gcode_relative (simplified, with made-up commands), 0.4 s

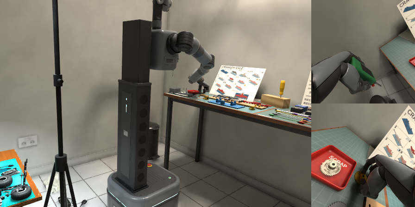R 691 60 805, 8 0 -100, 99 -7 8, 4, tips 17 32 107, 25 60 109, 6 44 74, -13 40 66. L 646 401 1072, 0 0 -100, -100 -8 0, 36, tips 16 -18 123, 26 -70 124, 6 -70 125, -16 -87 121. Base. Camera -980 -1182 1135, 65 73 -21, 75 -66 5

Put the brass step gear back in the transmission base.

T1 G91 G1 X0.0 Y0.0 Z0.0 A0.0 B0.0 C0.0 S0.0
T1 M100 (thumb) 0.7 6.9 -2.9
T1 M100 (index) 0.0 -5.1 -3.2
T1 M100 (middle) 0.0 0.0 -3.1
T1 M100 (ring) 0.1 0.0 -3.1
T2 G91 G1 X0.0 Y0.0 Z0.0 A0.0 B0.0 C0.0 S20.8
